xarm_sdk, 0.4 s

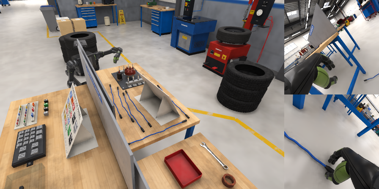R 202 -416 19, 1 1 -100, 82 -57 1, 31, tips 16 22 124, 24 67 125, 7 68 125, -10 41 60, -22 40 55. L 437 249 752, 20 -41 -89, -40 79 -45, 26, tips 15 -27 124, 23 -67 125, 6 -68 125, -10 -40 67, -22 -39 59. Base. Camera 2088 -1108 1708, -52 62 -59, 77 64 0
right.set_servo_cartesian([201.6, -415.9, 19.3, 179.6, -0.9, 55.2])
right.set_gripper_position(271)
right.move_thumb(15.6, 22.1, 124.5)
right.move_index(23.8, 67.0, 125.4)
right.move_middle(7.1, 68.3, 125.1)
right.move_ring(-9.9, 40.6, 59.8)
right.move_little(-22.2, 40.5, 54.7)
left.set_servo_cartesian([436.5, 249.3, 752.2, -153.0, -0.2, -153.3])
left.set_gripper_position(229)
left.move_thumb(14.7, -26.7, 124.1)
left.move_index(23.3, -67.5, 125.3)
left.move_middle(6.5, -67.5, 125.2)
left.move_ring(-9.7, -40.4, 66.5)
left.move_little(-21.6, -38.6, 59.5)
base.move(0.0, 0.0, 0.0)

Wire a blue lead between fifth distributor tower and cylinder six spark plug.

right.set_servo_cartesian([202.3, -415.2, 14.5, 179.6, -0.9, 55.2])
right.set_gripper_position(241)
right.move_thumb(14.6, 26.0, 124.8)
right.move_index(23.7, 67.6, 125.4)
right.move_middle(6.8, 68.0, 125.6)
right.move_ring(-9.8, 40.3, 65.2)
right.move_little(-20.7, 38.9, 58.7)
left.set_servo_cartesian([436.5, 249.4, 752.1, -153.0, -0.2, -153.3])
left.set_gripper_position(226)
left.move_thumb(14.6, -26.8, 124.1)
left.move_index(23.3, -67.7, 125.3)
left.move_middle(6.5, -67.6, 125.2)
left.move_ring(-9.7, -40.5, 66.6)
left.move_little(-21.5, -38.5, 59.4)
base.move(0.0, 0.1, 0.0)
